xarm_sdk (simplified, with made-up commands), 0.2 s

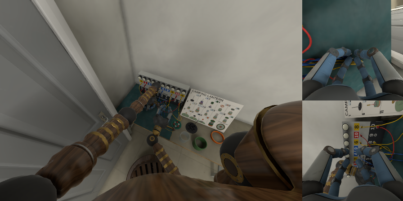R 511 -223 215, 81 -59 0, 42 57 -71, 36, tips 0 -27 179, 28 0 179, 0 28 179, -28 0 179. L 662 -74 28, -16 34 -93, -92 29 27, 15, tips 0 20 179, 20 0 179, 0 -15 176, -19 0 179. Base. Head -10 54. Camera 106 -15 946, 57 -11 -81, -18 -98 0
right.set_servo_cartesian([510.7, -222.6, 215.0, -90.2, 45.0, -126.4])
right.set_gripper_position(155)
right.move_thumb(0.0, -27.5, 179.1)
right.move_index(27.6, 0.3, 179.0)
right.move_middle(0.1, 27.7, 178.9)
right.move_ring(-27.8, 0.4, 178.8)
left.set_servo_cartesian([662.4, -74.5, 28.2, 163.9, 15.2, -111.7])
left.set_gripper_position(64)
left.move_thumb(0.0, 19.6, 178.7)
left.move_index(20.2, 0.2, 179.3)
left.move_middle(0.2, -14.6, 176.4)
left.move_ring(-19.4, 0.1, 179.0)
base.move(0.0, 0.0, 0.0)
head.move(-10.5, 54.3)

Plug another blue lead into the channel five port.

right.set_servo_cartesian([511.0, -222.6, 214.9, -90.2, 45.0, -126.4])
right.set_gripper_position(154)
right.move_thumb(0.0, -27.6, 179.1)
right.move_index(28.2, 0.3, 179.0)
right.move_middle(0.1, 27.3, 178.9)
right.move_ring(-27.9, 0.4, 178.8)
left.set_servo_cartesian([662.5, -73.5, 24.7, 163.9, 15.1, -111.7])
left.set_gripper_position(93)
left.move_thumb(0.0, 19.5, 178.5)
left.move_index(20.0, 0.2, 179.3)
left.move_middle(0.2, -21.6, 179.5)
left.move_ring(-19.3, 0.1, 179.0)
base.move(-0.1, -0.1, 0.0)
head.move(-10.4, 54.2)
